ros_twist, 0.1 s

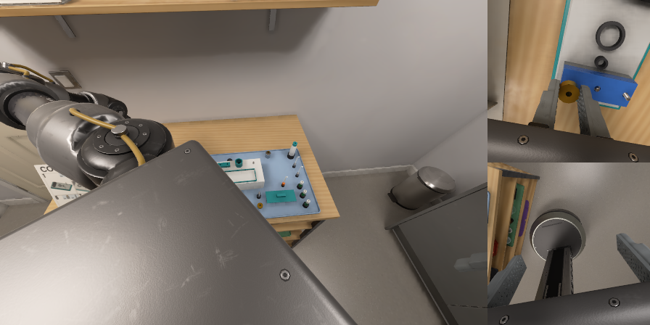R 408 -206 393, 0 0 -100, 0 -100 0, 110. L 46 725 80, 0 0 -100, 53 85 0, 23. Base. Head 52 54. Camera 96 58 732, 37 46 -81, 78 -62 0

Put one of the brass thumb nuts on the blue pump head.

right_twist: {linear: {x: 0.000, y: 0.000, z: 0.000}, angular: {x: 0.00, y: 0.00, z: 0.00}}
right_gripper: {position: 0.110}
left_twist: {linear: {x: -0.007, y: 0.003, z: -0.023}, angular: {x: 0.00, y: 0.00, z: 0.00}}
left_gripper: {position: 0.015}
cmd_vel: {linear: {x: 0.000, y: 0.000}, angular: {z: 0.00}}
head: {pan: 0.00, tilt: 0.00}
